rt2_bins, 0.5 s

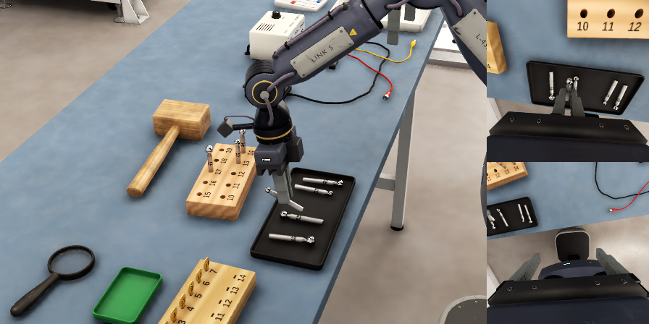R 375 38 291, 0 0 -100, 0 -100 0, 110. L 487 366 75, -17 3 -99, 13 -99 -5, 9. Camera 60 1336 872, 38 -73 -56, -90 -44 -5

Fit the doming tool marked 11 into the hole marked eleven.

0 128 128 128 128 128 128 0 160 118 144 142 56 138 255
